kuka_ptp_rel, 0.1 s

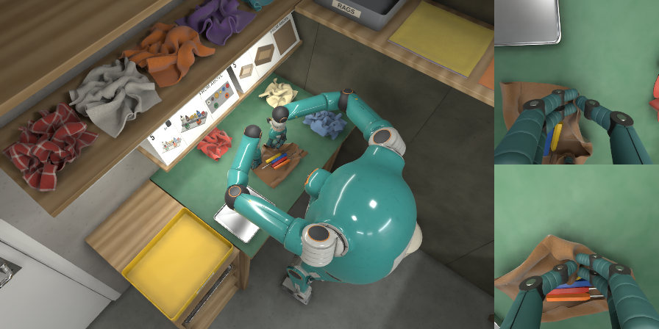R joints 64 52 -57 101 -108 90 -13, 456 -188 43, 1 0 -100, -32 -95 -1, 0, tips 0 -8 143, 12 7 145, -12 7 145. L joints 83 20 -69 73 -105 88 63, 481 -32 53, 0 0 -100, 100 -9 0, 0, tips 0 7 143, 12 -6 145, -12 -6 145. Torso joints 478. Base. Camera 11 637 1422, 30 -41 -86, -79 -61 1

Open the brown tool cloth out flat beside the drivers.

R: PTP_REL {A1 -0.01, A2 0.04, A3 0.05, A4 0.05, A5 0.03, A6 0.04, A7 0.16}
R: GRIP(0.4)
L: GRIP(0.1)
